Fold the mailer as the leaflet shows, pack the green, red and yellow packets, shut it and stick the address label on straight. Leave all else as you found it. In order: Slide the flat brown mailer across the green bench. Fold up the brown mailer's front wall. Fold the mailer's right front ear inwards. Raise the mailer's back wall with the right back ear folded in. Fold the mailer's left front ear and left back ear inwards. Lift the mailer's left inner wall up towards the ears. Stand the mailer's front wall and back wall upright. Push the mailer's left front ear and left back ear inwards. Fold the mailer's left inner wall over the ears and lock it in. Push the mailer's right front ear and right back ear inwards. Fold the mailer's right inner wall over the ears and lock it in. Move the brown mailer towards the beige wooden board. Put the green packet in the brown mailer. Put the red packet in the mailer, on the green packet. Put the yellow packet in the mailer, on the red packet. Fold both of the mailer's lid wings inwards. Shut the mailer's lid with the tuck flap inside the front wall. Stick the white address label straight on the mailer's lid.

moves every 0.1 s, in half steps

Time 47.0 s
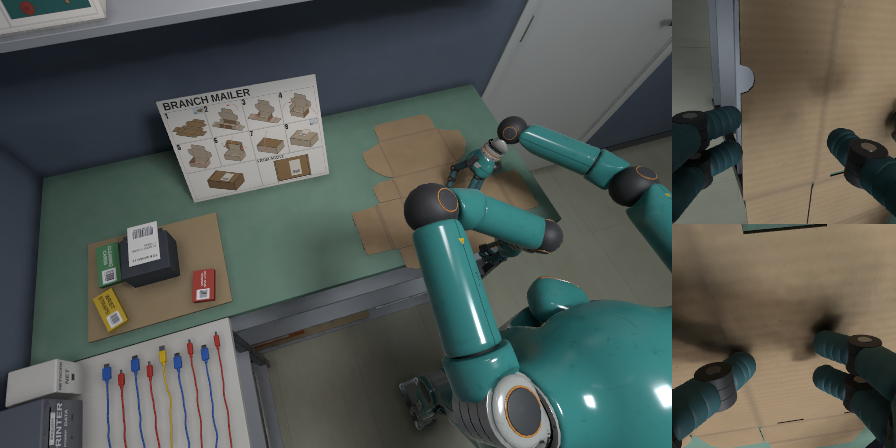C562 R595733407458588477532490406034t500474645i512525646m488525646e676674372 L605724359488592537471461587051t500535645i512467647m488467647e545637334

R502516499 L505568497503502501500
R502518499t500497502 L503568501505502501500
L497546511511500503500
R502518496498500497500t500496502 L490524527514500503500
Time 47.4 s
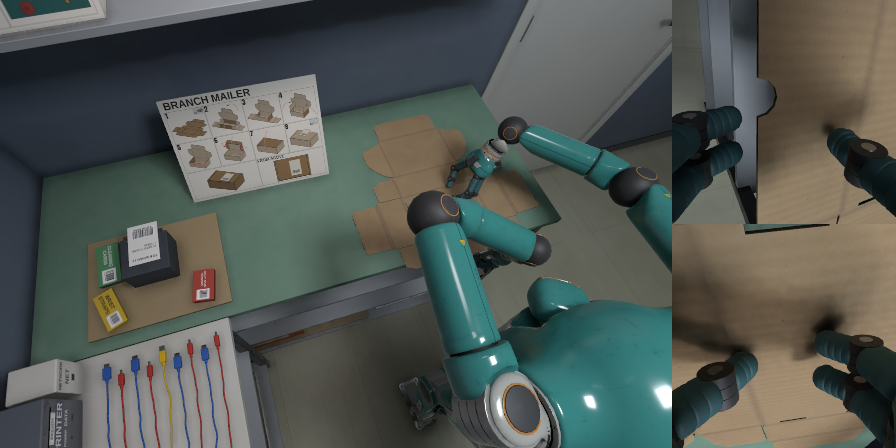C562 R595733407457587477531491405033t500476645i512526646m488525646e676674372 L605737360486590542472455585051t500535645i512467647m488467647e548646336

Rt500495502 L487506536514500503500
L490488527507500503500
Rt500494502 L496474512497500499500
L500468507488500496500
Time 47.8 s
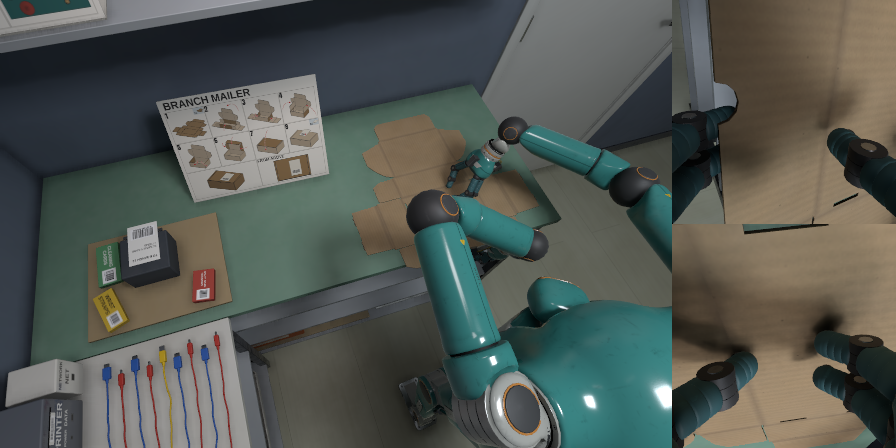C562 R595733407457587478531491405033t500475645i512526646m488525646e676674372 L604734364486589544473454584051t500535645i512467647m488467647e548645336

R502518496t500493502 L497466511482500494500
L494464518477500493500
Ri500500501 L490462527472500491500
Rt500494502 L488464535469500491500
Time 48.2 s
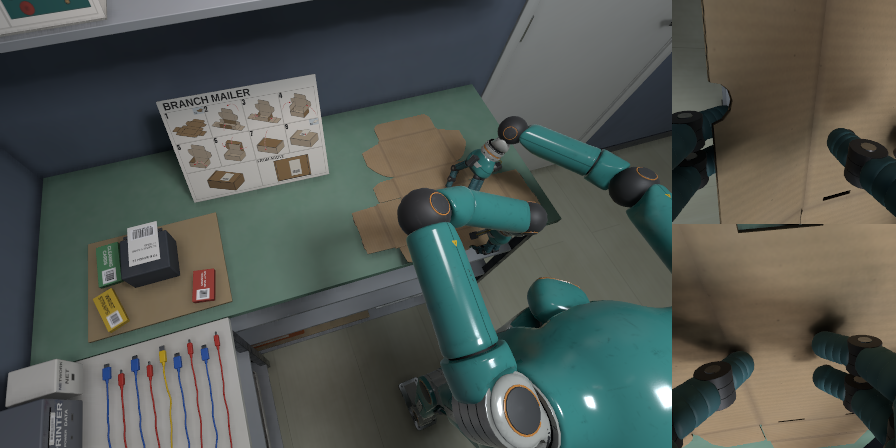C562 R595732407457587477530490405034t500473646i512524645m488525646e676674372 L603727367491596527471471591054t500535645i512464647m488464647e543641334

L486466543469500491500i500504499m500504499
Rt500495501i500502502 L485474549470500490500
L483484550473500490500i500506499m500505499
Ri500503503 L484494547476500491500m500506499
